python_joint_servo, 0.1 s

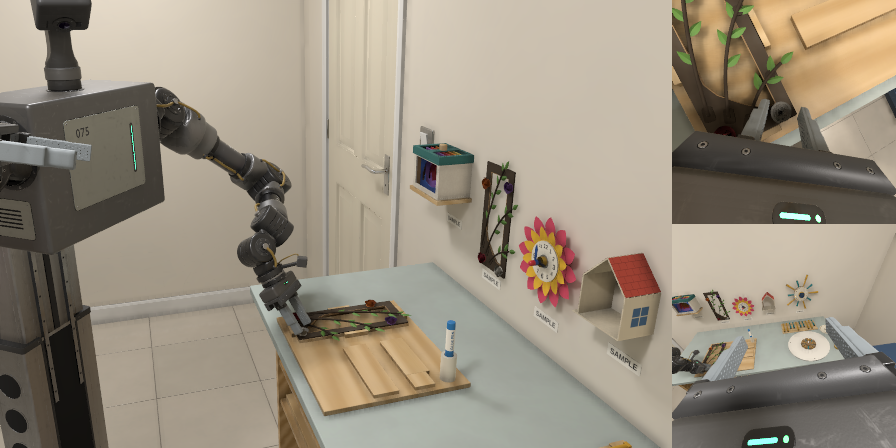R joints 0 74 61 136 -66 13 -76, 420 -404 605, 84 51 -19, 54 -83 15, 110. L joints 32 48 -72 121 -40 -69 -64, 430 253 51, 54 -1 -84, -1 -100 0, 41. Torso joints 867. Base. Camera 951 -980 770, -31 89 -33, 94 33 0
right.servo_j([0.008, 1.298, 1.066, 2.366, -1.149, 0.228, -1.325])
right.gripper.move(0.110)
left.servo_j([0.564, 0.846, -1.249, 2.113, -0.706, -1.204, -1.122])
left.gripper.move(0.041)
torso.move(0.867)
base.move(0.000, 0.000, 0.000)

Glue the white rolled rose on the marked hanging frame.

right.servo_j([0.006, 1.295, 1.064, 2.364, -1.149, 0.226, -1.330])
left.servo_j([0.680, 0.796, -1.254, 2.161, -1.146, -1.204, -0.691])
torso.move(0.868)
